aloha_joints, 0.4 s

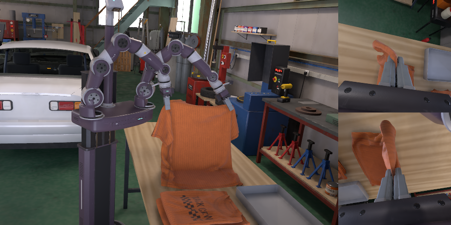R joints -64 14 13 99 0 43 7, 247 191 1199, 8 16 -98, -83 55 2, 7. L joints 39 14 23 94 1 14 -164, 466 515 1197, 45 36 -82, 79 -59 18, 7. Torso joints 847. Base. Camera 1415 -1096 1654, -64 72 -27, 73 68 7
[0.678, 0.243, 0.403, 1.635, 0.023, 0.244, -2.855, 0.07, -1.112, 0.241, 0.227, 1.730, 0.002, 0.759, 0.127, 0.07, 0.847, 0.000, 0.000, 0.000]

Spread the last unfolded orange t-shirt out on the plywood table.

[0.678, 0.243, 0.403, 1.635, 0.021, 0.244, -2.854, 0.05, -1.111, 0.240, 0.227, 1.731, 0.003, 0.759, 0.126, 0.04, 0.847, 0.000, 0.000, 0.000]
